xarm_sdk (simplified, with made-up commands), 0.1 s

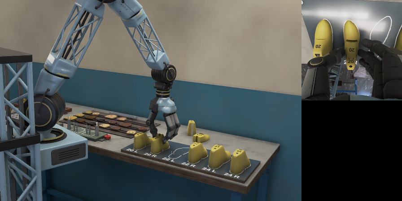R 547 -123 80, -1 0 -100, 29 -96 0, 30, tips 0 -29 177, 30 33 178, 0 25 179, -30 34 178. Base. Camera -521 -1236 594, 65 72 -23, 75 -66 3
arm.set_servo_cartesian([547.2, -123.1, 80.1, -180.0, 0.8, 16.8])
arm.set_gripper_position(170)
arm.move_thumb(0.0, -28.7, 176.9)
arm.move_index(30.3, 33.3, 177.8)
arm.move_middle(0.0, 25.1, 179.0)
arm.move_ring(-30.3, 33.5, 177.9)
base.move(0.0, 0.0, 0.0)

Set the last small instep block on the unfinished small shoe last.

arm.set_servo_cartesian([547.1, -122.7, 67.9, -180.0, 0.7, 16.8])
arm.set_gripper_position(86)
arm.move_thumb(0.0, -24.8, 175.8)
arm.move_index(30.3, 33.0, 177.8)
arm.move_middle(0.0, 17.4, 176.9)
arm.move_ring(-30.3, 34.1, 177.9)
